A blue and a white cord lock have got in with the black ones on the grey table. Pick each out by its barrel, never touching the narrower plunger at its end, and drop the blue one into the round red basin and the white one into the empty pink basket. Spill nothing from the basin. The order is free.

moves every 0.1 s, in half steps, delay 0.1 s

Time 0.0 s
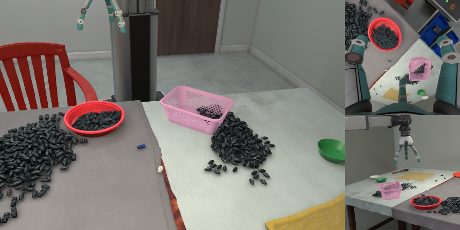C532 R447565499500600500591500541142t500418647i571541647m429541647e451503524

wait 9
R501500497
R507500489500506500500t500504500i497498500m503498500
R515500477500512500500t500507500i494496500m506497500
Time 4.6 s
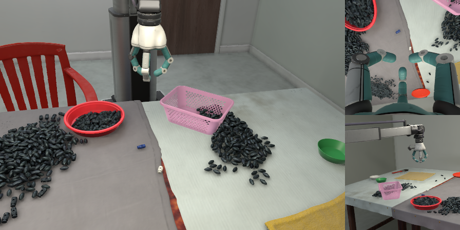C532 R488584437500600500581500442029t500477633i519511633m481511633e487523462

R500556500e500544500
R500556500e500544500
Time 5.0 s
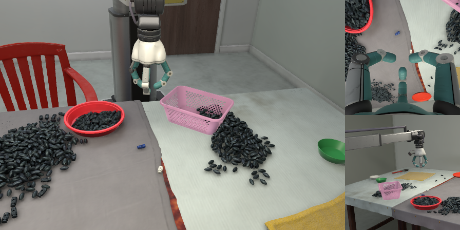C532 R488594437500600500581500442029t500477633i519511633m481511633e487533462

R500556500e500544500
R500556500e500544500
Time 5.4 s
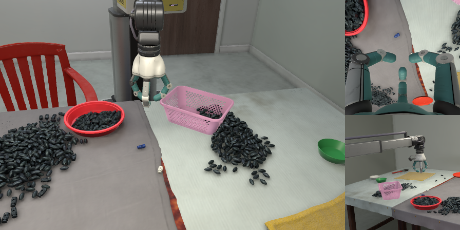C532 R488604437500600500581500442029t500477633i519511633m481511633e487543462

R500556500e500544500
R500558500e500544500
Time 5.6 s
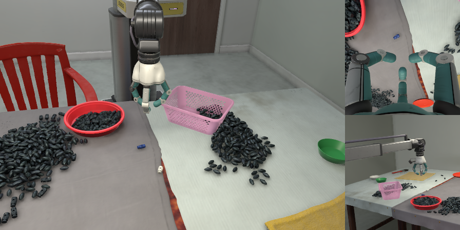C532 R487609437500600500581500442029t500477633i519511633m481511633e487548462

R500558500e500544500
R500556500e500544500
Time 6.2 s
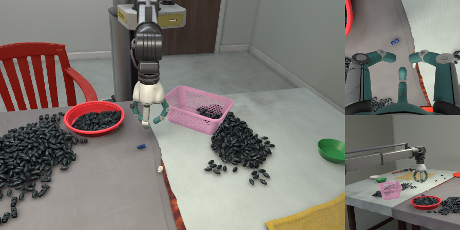C532 R487624437500600500581500442029t500477633i519511633m481511633e487563462

R500546500e500544500
R500536500e500536500
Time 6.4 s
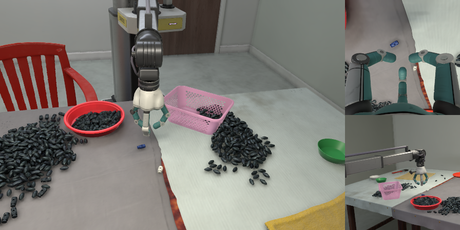C532 R487629437500600500581500442029t500477633i519511633m481511633e487568462

R500520500e500522500
R500508500e500508500
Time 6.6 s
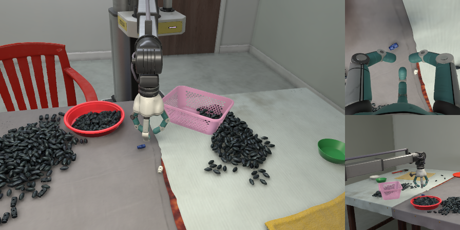C532 R487633437500600500581500442029t500477633i519511633m481511633e487572462

hold
hold
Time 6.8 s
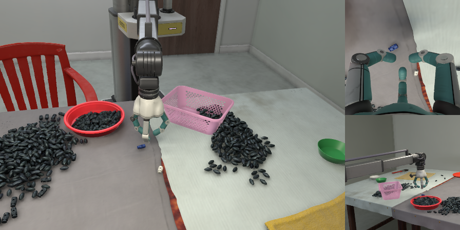C532 R487634437500600500581500442029t500477633i519511633m481511633e487573462

R492498507500498500500
R486498514
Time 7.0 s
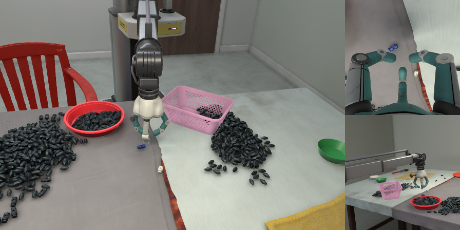C532 R487634437500600500581500442029t500477633i519511633m481511633e487573462

R480498516500498500500
R482500515
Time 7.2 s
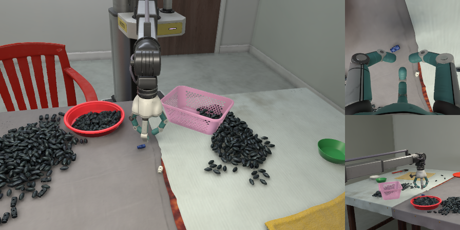C532 R486634438500600500582500443029t500477633i519511633m481511633e485573463

hold
R497500503
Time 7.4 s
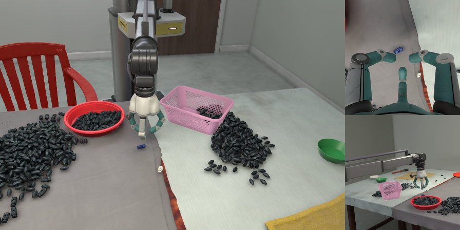C532 R484634440500600500582500443029t500477633i519511633m481511633e484573465

hold
hold
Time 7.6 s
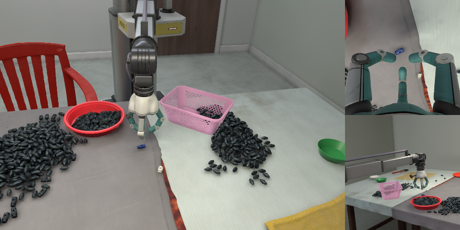C532 R484634440500600500582500443029t500477633i519511633m481511633e483573465

R500506500
R500518500e500518500
R500534500e500532500
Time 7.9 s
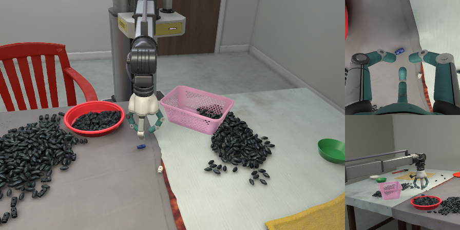C532 R484634440500600500582500443029t500477633i519511633m481511633e483573465

R499548498e500542500
R499554498e500546500
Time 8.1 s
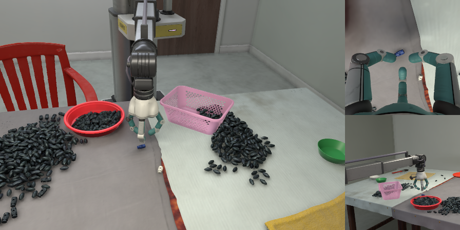C532 R484638440500600500582500443029t500477633i519511633m481511633e483577465

R500552500e500544500
R501544502e501544502
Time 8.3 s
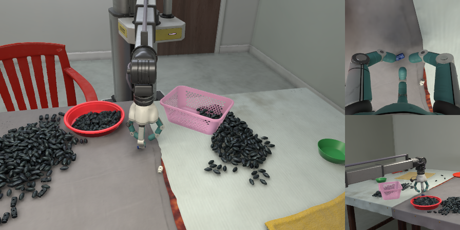C532 R484642440500600500582500443029t500477633i519511633m481511633e483582465

R500526500e500526500
hold
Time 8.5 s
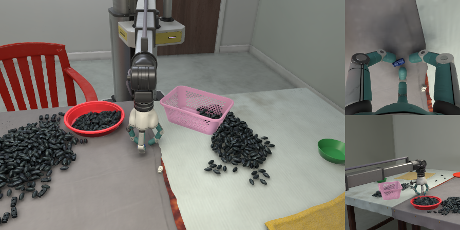C532 R484648440500600500582500443029t500477633i519511633m481511633e483587465

Rt500499501m500500501
Rt500501500i498498499m503498499
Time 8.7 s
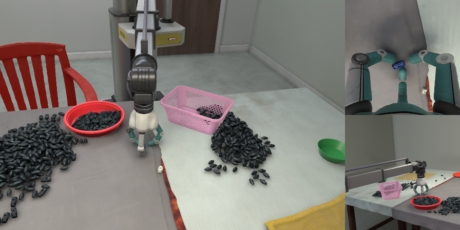C532 R484649440500600500582500443028t500478631i519511631m481511631e483588465

Rt500504499i495496498m505496498
Ri494496497m506496497
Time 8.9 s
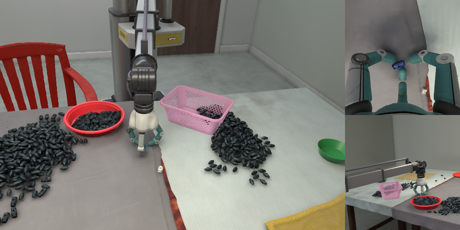C532 R484649440500600500582500443028t500478631i519511631m481511631e483587465

Ri496497499
Rt500502501i497499500m502499500
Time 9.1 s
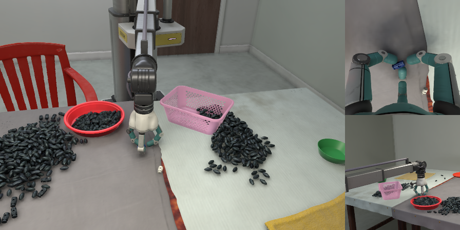C532 R483649440500600500582500443019t500481630i515508629m485508630e483588465

hold
Rt500502500m501500501
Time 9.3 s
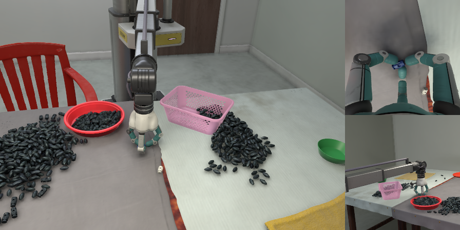C532 R483649440500600500582500443016t500482630i513507629m487507629e483588465

Rt500501501
Rt500501501i499499501
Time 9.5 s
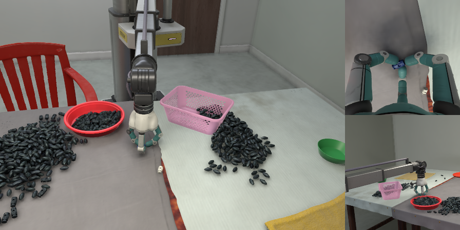C532 R483649440500600500582500443015t500483630i512507629m487507629e483587465

Rt500501501
R500496500t500502500i499499500m502499500
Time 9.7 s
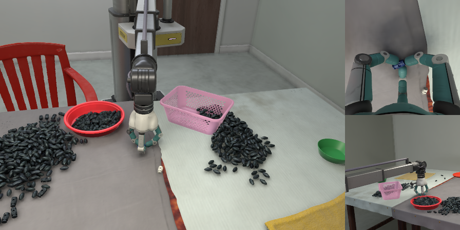C532 R483649440500600500582500443014t500484630i512507630m488508630e483587465

R500482500m502498500e500482500
R500464500t500502500i499499500e500466500
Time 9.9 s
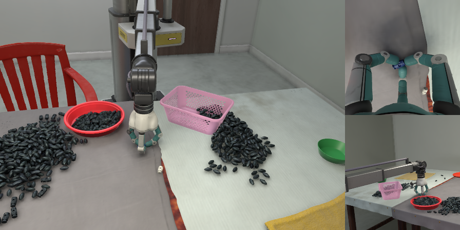C532 R483649440500600500582500443013t500484630i511507630m488508630e483587465

R500450500t500502500m502498500e500456500
R500446500i498499500e500454500
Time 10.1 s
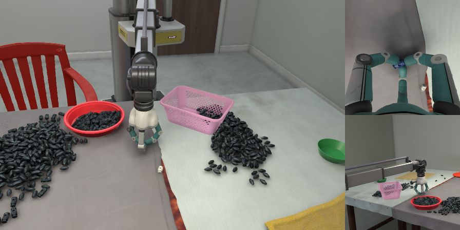C532 R483645440500600500582500443012t500485631i511506630m489507630e483584465

R500450500t500503499m503498499e500456500
R500460500m503497498e500460500
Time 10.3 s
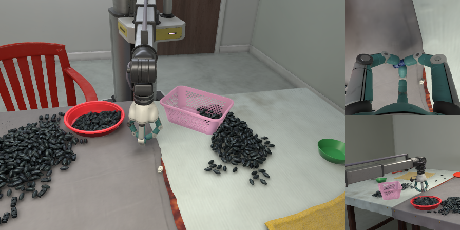C532 R483640440500600500582500443011t500485632i511506630m489507631e483578465

R500478500t500502499i499500500m502498499e500478500
hold
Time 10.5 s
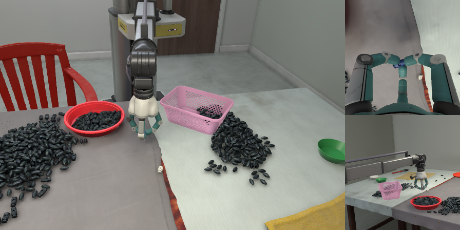C532 R483635440500600500582500443011t500485632i510506631m489507631e483574465

hold
hold
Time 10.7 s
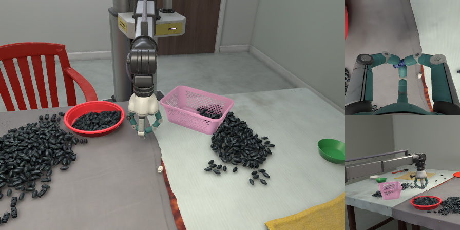C532 R483634440500600500582500443011t500485632i510506631m489507631e483573465

hold
R490500508
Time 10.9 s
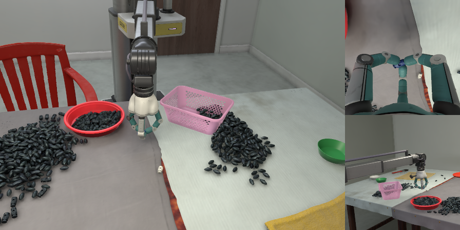C532 R483635440500600500582500443011t500485632i510506631m489507631e483573465

R476500517
R458500530
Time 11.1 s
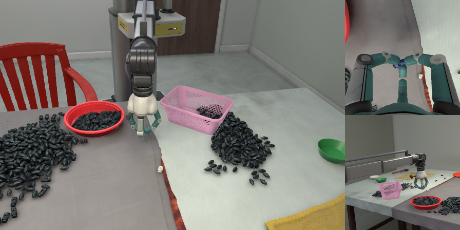C532 R483635441500600500582500443011t500485632i510506631m489507631e483573466

R442500540
R429500549
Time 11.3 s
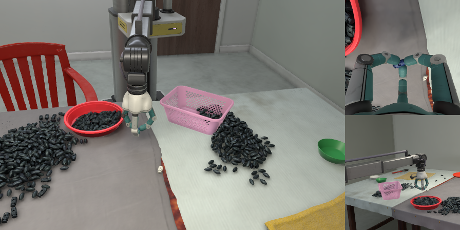C532 R477635445500600500582500443011t500485632i510506631m489507631e479573469

R420500555
R419500557
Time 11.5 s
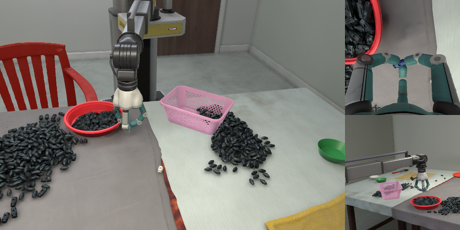C532 R471635449500600500582500443011t500485632i510506631m489507631e472573474

R418500555
R418500555
